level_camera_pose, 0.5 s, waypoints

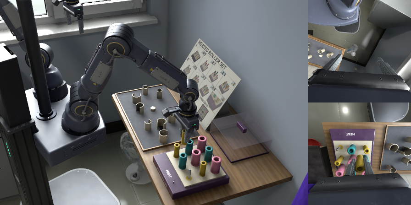R 141 984 1081, 0 100 0, -43 0 90, 24. L -369 791 1654, 0 100 0, -62 0 78, 110. Base. Camera 1161, 1 60 80, 100 -2 0
R535746520500600500457500590024 L408698663500600500438500578110 B500500500

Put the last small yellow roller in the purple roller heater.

R540750496500600500464500593016
